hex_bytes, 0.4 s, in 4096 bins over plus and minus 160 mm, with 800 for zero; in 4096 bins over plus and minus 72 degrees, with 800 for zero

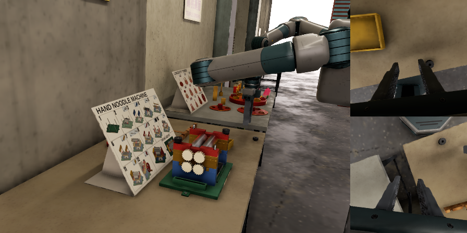R 438 270 1513, 0 100 0, -75 -1 -66, 40. L 363 372 1301, 0 100 -1, 45 1 90, 46. Base. Camera 483, 1 27 96, 100 -5 0

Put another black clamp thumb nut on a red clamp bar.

7BE7368087FD800800AFF680A939087F97F87DAA40800800800
